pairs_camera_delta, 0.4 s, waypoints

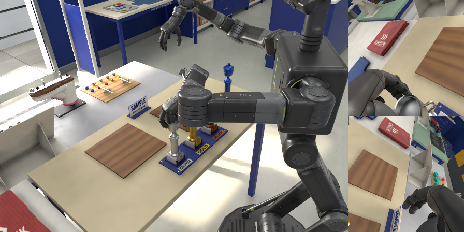R -11 -344 1444, 5 81 58, -81 37 -45, 69, tips 15 5 124, 23 89 126, 7 88 126, -10 40 66, -21 39 60. L -6 26 1201, 5 81 58, 93 -25 28, 48, tips 16 -13 125, 24 -76 125, 7 -76 126, -10 -40 66, -22 -39 59. Base. Camera 926, -6 -82 -58

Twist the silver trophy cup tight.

R: position x=+0 y=+0 z=+0 rotation rx=-0.1 ry=+0.0 rz=+0.0 grip=+1 thumb thumb_x=+0 thumb_y=-1 thumb_z=-1 index index_x=+0 index_y=+0 index_z=+0 middle middle_x=+0 middle_y=+0 middle_z=+0 ring ring_x=+0 ring_y=+0 ring_z=+0 little little_x=+0 little_y=+0 little_z=+0 | L: position x=+0 y=+1 z=+1 rotation rx=+0.7 ry=+18.5 rz=+12.8 grip=-16 thumb thumb_x=+1 thumb_y=-23 thumb_z=-4 index index_x=-1 index_y=+8 index_z=-1 middle middle_x=-1 middle_y=+6 middle_z=-3 ring ring_x=+0 ring_y=+0 ring_z=-4 little little_x=+1 little_y=-1 little_z=-3 | base forward=+0 left=+0 turn_left=+0.0
